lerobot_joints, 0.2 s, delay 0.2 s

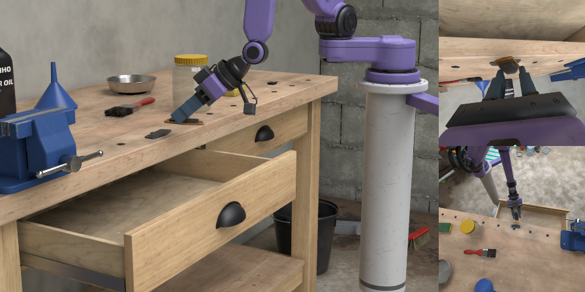R joints 22 -49 38 134 56 -46 -8, 509 8 932, 71 -30 -64, 39 92 0, 32. Camera 796 1564 1266, -23 -94 -25, -97 24 -1
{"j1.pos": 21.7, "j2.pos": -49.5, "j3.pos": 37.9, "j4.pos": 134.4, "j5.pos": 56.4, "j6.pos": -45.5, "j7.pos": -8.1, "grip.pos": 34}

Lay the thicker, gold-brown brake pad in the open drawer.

{"j1.pos": 24.4, "j2.pos": -54.9, "j3.pos": 43.8, "j4.pos": 132.3, "j5.pos": 38.1, "j6.pos": -46.4, "j7.pos": -3.2, "grip.pos": 24}
